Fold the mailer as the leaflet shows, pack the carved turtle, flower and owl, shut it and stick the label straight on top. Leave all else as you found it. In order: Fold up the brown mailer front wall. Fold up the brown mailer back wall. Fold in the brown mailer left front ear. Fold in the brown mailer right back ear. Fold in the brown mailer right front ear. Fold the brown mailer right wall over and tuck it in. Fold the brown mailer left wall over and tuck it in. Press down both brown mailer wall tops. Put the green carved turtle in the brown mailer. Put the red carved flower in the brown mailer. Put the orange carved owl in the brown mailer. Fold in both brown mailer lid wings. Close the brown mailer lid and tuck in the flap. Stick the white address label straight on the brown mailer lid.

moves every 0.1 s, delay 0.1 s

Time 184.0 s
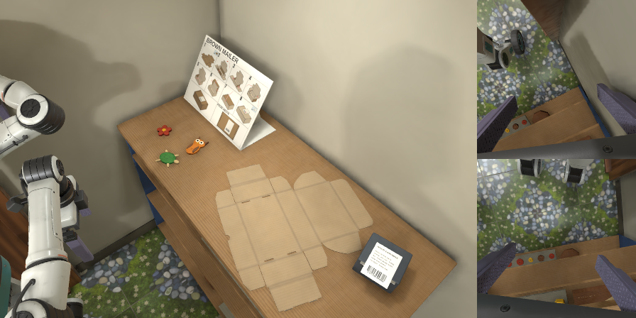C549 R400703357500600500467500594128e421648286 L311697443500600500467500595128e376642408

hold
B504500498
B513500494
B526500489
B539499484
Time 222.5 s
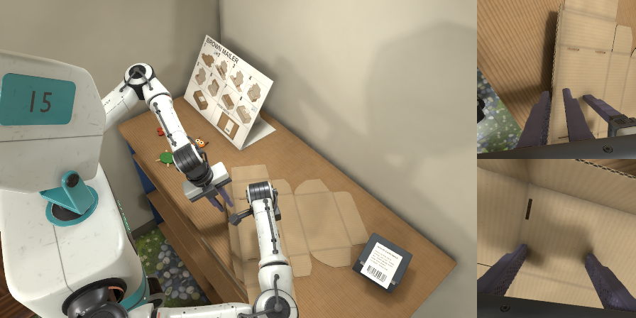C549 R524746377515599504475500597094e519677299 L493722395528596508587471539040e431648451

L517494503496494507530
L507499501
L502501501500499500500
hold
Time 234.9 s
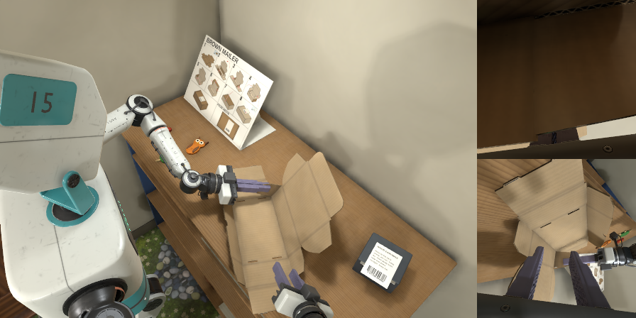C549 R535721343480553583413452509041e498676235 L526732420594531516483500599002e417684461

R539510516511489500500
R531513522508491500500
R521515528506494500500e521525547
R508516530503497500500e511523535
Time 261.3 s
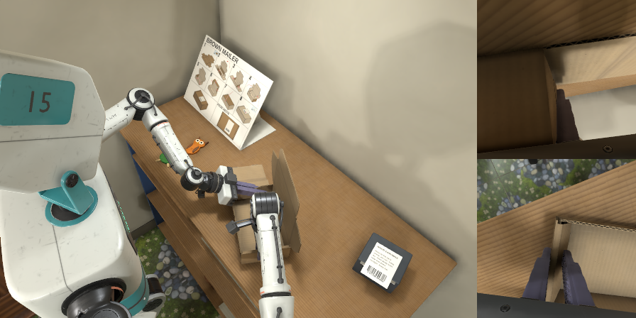C549 R517738362500600503484497599019e518684286 L523740420588546514484500599003e420677461

R501531494 L502500498500500500500
hold
R500529494
hold
R500526495496500502513
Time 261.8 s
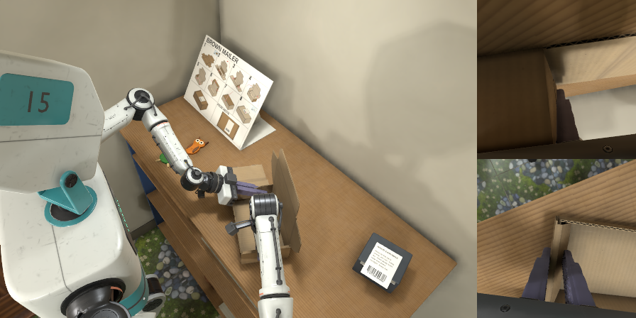C549 R517738362501600503484497599020e518684286 L523740420588546514484500599003e420677461

R500515498
R499504502497501501516e501496508
R499502503
R499503504498500501500
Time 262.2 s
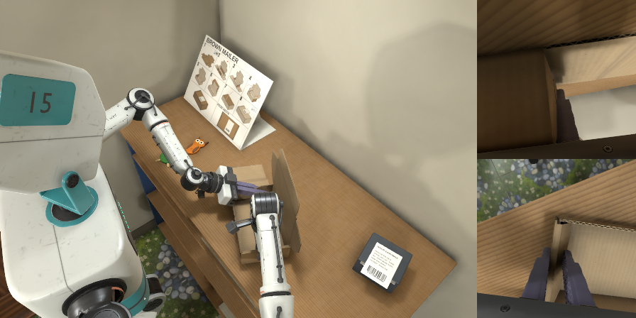C549 R517739363500600502485499599030e518683288 L524740420588546514484500599003e420677461

R500505501
R500507500
R500510500
R500509500500500500490
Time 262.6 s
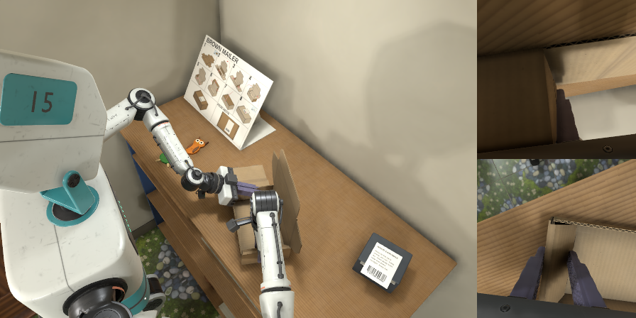C549 R517741363500600500484500599036e518684289 L524740420588545514484500599003e420677461

R500506497500500500490
R501502494500500500490
R501500495
R500500497500500500486
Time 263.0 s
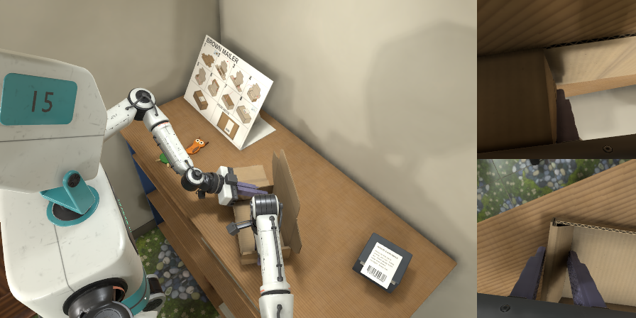C549 R517743362500600500484500599027e518685287 L524740419588546514484500599003e420677461

hold
R500501499499500500490
R500501500498500500491
R500501500498500500491
